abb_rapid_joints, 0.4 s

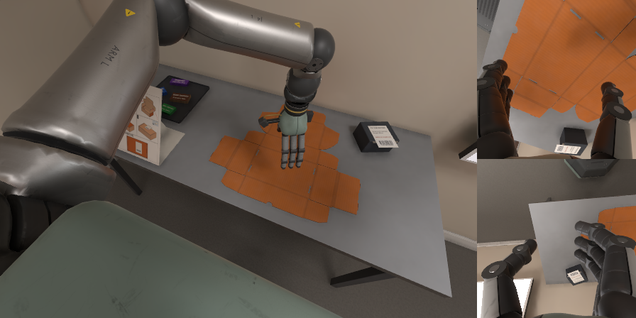R joints -2 132 16 127 -70 39 51, 382 -369 377, 0 0 -100, 0 100 0, 54, tips 0 -38 145, 23 34 147, 0 34 147, -23 34 147. L joints 105 15 -113 87 -71 16 12, 563 63 182, 0 -1 -100, 86 50 -1, 126, tips 0 76 145, 23 -74 147, 0 -74 147, -23 -74 147. Torso joints 755. Base. Head 24 54. Camera 121 28 691, 53 24 -81, 41 -91 0
T_ROB_R: MoveAbsJ [-1.9,131.7,15.9,127.1,-69.9,39.4,51.2], vmax, fine, tool0;
T_ROB_R: g_MoveTo 53.8;
T_ROB_R: Set_thumb [0.0,-37.8,145.1];
T_ROB_R: Set_index [23.0,33.7,146.5];
T_ROB_R: Set_middle [0.0,33.7,146.5];
T_ROB_R: Set_ring [-23.0,33.7,146.5];
T_ROB_L: MoveAbsJ [105.5,14.5,-113.5,86.7,-70.7,16.3,12.1], vmax, fine, tool0;
T_ROB_L: g_MoveTo 126.1;
T_ROB_L: Set_thumb [0.0,75.7,144.9];
T_ROB_L: Set_index [23.0,-74.0,146.6];
T_ROB_L: Set_middle [0.0,-74.0,146.6];
T_ROB_L: Set_ring [-23.0,-74.0,146.6];
Set_torso [754.5];
Set_base [0.0,0.0,0.0];
Set_head [24.1,54.4];

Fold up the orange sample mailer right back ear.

T_ROB_R: g_MoveTo 50.3;
T_ROB_R: Set_thumb [0.0,-34.9,144.7];
T_ROB_R: Set_index [23.0,33.1,146.6];
T_ROB_R: Set_middle [0.0,33.1,146.6];
T_ROB_R: Set_ring [-23.0,33.1,146.6];
T_ROB_L: MoveAbsJ [97.1,13.6,-111.2,78.8,-71.2,10.3,37.6], vmax, fine, tool0;
Set_base [-0.1,-0.1,0.0];
Set_head [23.9,54.4];
